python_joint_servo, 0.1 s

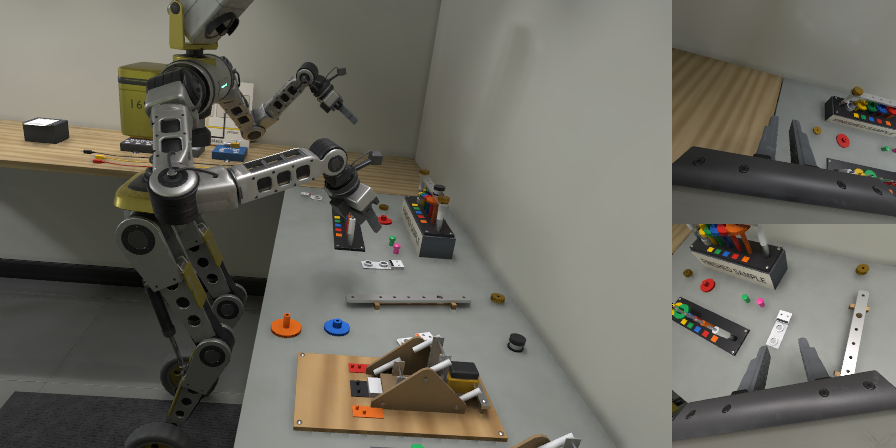R joints 22 62 -19 111 -106 64 -10, 486 -281 140, 51 40 -76, 61 -79 0, 41. L joints 18 47 8 128 -138 90 24, 477 351 253, 79 3 -62, 3 -100 0, 17. Torso joints 412. Base. Camera 347 -1295 535, 6 93 -37, 99 -3 10
right.servo_j([0.389, 1.083, -0.339, 1.940, -1.850, 1.113, -0.169])
right.gripper.move(0.041)
left.servo_j([0.312, 0.823, 0.141, 2.242, -2.416, 1.566, 0.414])
left.gripper.move(0.017)
torso.move(0.412)
base.move(0.000, 0.000, 0.000)

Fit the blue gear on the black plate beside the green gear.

right.servo_j([0.146, 1.275, -0.211, 2.005, -1.839, 0.942, -0.031])
left.servo_j([0.316, 0.824, 0.139, 2.241, -2.416, 1.568, 0.415])
torso.move(0.411)
